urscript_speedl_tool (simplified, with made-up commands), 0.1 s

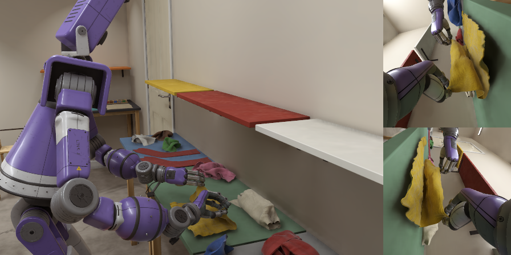R 93 527 1126, 88 37 30, -12 -44 89, 0, tips 15 41 122, 22 55 125, 4 53 124, -12 50 122. L 24 521 1355, 90 31 31, -41 36 84, 0, tips 16 -42 122, 21 -56 125, 4 -55 125, -13 -53 122. Base. Camera 605, 0 22 98, 100 2 0

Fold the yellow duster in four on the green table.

right: speedl(in_tool([0.004, -0.003, 0.002, 0.02, 0.04, 0.01]), a=5)
right: rq_move(255)
right: set_thumb([0.000, 0.000, 0.000])
right: set_index([0.000, 0.000, 0.000])
right: set_middle([0.000, 0.000, 0.000])
right: set_ring([0.000, 0.000, 0.000])
left: speedl(in_tool([0.005, 0.003, 0.002, -0.01, 0.03, 0.00]), a=5)
left: rq_move(253)
left: set_thumb([0.000, 0.000, 0.000])
left: set_index([0.000, 0.000, 0.000])
left: set_middle([0.000, 0.000, 0.000])
left: set_ring([0.000, 0.000, 0.000])
set_base([0.000, 0.000, 0.00])
